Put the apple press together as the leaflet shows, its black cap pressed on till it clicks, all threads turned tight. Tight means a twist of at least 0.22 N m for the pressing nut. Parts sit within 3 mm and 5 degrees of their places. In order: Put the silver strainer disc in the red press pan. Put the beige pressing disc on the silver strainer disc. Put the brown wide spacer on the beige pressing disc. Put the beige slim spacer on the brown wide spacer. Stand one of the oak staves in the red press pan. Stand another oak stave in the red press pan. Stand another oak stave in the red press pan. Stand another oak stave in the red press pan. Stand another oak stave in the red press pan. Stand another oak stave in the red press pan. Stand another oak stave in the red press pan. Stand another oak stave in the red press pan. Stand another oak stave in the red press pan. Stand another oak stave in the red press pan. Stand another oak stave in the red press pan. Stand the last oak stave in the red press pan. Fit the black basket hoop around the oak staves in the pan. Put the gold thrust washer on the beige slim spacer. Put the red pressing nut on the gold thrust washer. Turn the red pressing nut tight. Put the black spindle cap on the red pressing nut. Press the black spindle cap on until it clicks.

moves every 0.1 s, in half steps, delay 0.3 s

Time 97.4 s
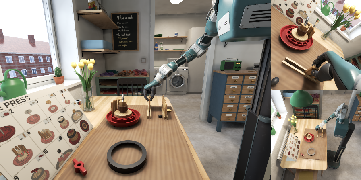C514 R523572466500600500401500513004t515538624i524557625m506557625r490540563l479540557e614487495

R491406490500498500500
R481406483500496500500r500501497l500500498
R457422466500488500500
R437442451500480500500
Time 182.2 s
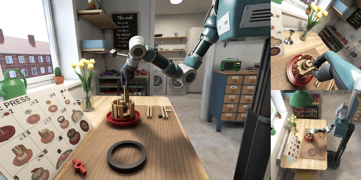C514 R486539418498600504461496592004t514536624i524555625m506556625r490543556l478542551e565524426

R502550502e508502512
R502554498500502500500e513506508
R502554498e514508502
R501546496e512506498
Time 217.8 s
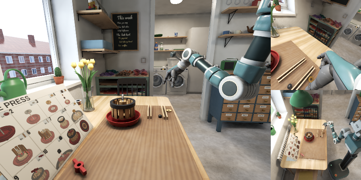C514 R554544463469595490476502597071t515488623i515605624m506543574r490540566l479539560e598531371

hold
R500500498
hold
hold
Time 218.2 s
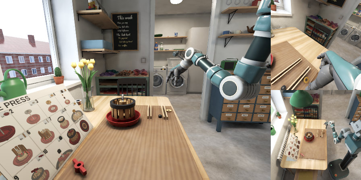C514 R558543466470595493478500598071t515488623i515605624m506543574r490540566l479539560e599531372

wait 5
R500506498e499508504
R500522498e499522504
R500538498e499536504
R502548498e500542502
R502552498e500544500
R500546498e500542502
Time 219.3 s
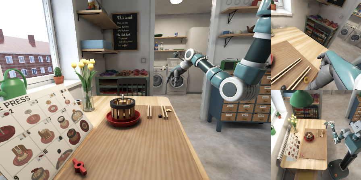C514 R558546466470595493478500598071t515488623i515605624m506543574r490540566l479539560e599535372

R500540498e499540504
R500536498e499540504
R500530498e497540508
R500516498e497526508
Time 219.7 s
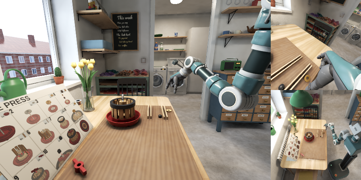C514 R558557466470595493478500598071t515488623i515605624m506543574r490540566l479539560e599545371

hold
hold
hold
hold
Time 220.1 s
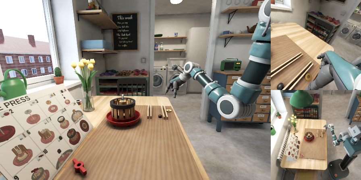C514 R558562466470595493478500598071t515488623i515605624m506543574r490540566l479539560e599550372

hold
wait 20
R496504497500516500500t500510501i500495501
R492514499500528500500t500515501i500490501
R490532498500524500500t500515499i500488501
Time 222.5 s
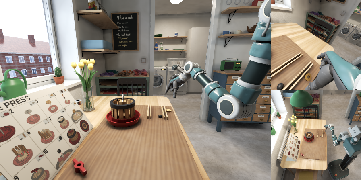C514 R558562466470595493478500598071t515488623i515605624m506543574r490540566l479539560e599550372

R492552499500514498500t500512494i500491500
R496574499t500512486i500491491
R500590498500502500500t501511485i500489486
R503588496t500504491i501489483
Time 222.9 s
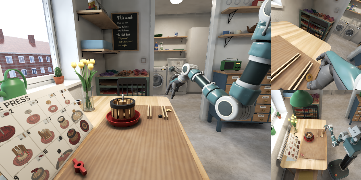C514 R557566466469595497492500600053t515501624i515594626m506543574r490540566l479539560e594551368

R502570498t500503494i500497492
R502540498t500501498i500498496
Rt500505499i500497501m500500499l500500499
R500500498t500501499i500498498m500501500l501500500
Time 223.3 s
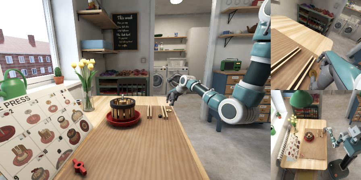C514 R556585466469595498495500600032t516514609i516579610m506543574r490540566l479539560e596552363

Rt500503499i500497499m500500499l500500499
Rt500507499i501493498m500500497r500500497l500500498
Rt500499500i500501499m500499500r500500501l500500501
Rm500500501r500500501l500500501
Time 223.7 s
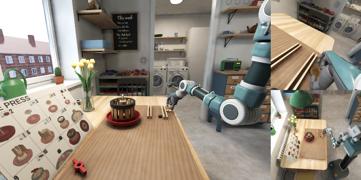C514 R556589466469595498495500600028t516517607i516577609m506544574r490540566l479539559e596552363

hold
hold
hold
hold
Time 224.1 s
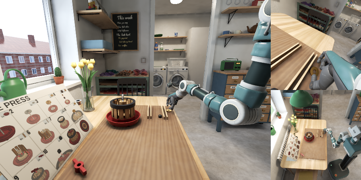C514 R556589466469595498495500600027t516518607i516577608m506543574r490540566l479539560e596552362

hold
hold
R500498500
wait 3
R502516500
R502534500
R502540500
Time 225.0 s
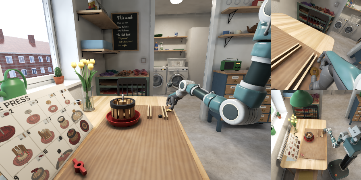C514 R556589466469595498495500600029t516517607i516577608m506544574r490540566l478539560e596552363

R500534498
R500520498
Rt500502500i500497500
Rt500506500i501495500
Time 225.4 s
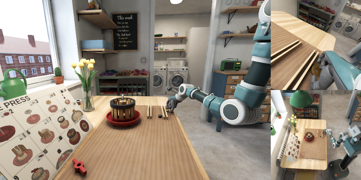C514 R556595467469595498495500600029t516517607i516577608m506544574r490540566l478539560e596552363

hold
Ri501495500
Ri500495500
hold
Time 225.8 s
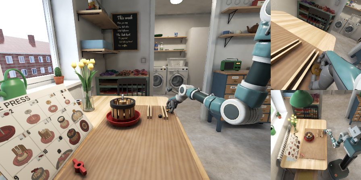C514 R556596467469595498495500600026t517518606i517574607m506544574r490540566l478539560e596552363

Rt499500500i500496500
Rt499498501i501496501
Ri501496501
Ri500496501
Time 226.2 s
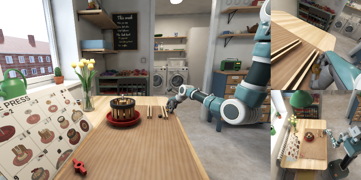C514 R556596467469595498495500600021t518520606i517569607m506544574r490540566l478539560e596552363

Rt499504500i500497499
Rt500514497i502489495m500500498r500501498l501500498
Rt501522493i504482489m500500497r500500497
Rt501523492i504479488m500500497l501500497
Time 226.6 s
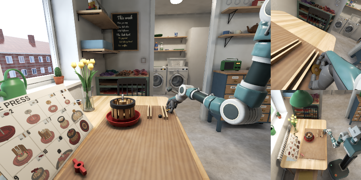C514 R556596467469595498495500600021t518519606i518565608m506544574r490540566l478539560e596552363

R500504498t501524490i505477486m500500497r500500497l501500497
R498480498t500524490m500500497r500500497
R498448498m500500497r500500497l500500498
R493414495t499522490i505478487m500500497r500500497l500500498
